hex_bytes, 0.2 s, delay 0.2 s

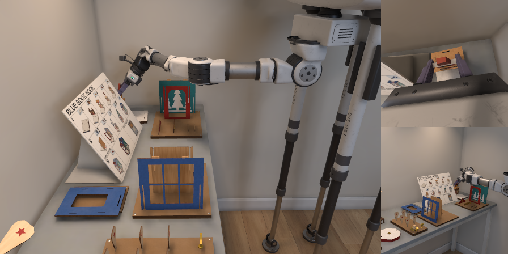R -334 456 1292, -66 75 -8, -11 1 99, 51. Base. Camera 588, 0 45 89, 100 0 0

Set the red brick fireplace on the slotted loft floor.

800800800800800800A05800800800
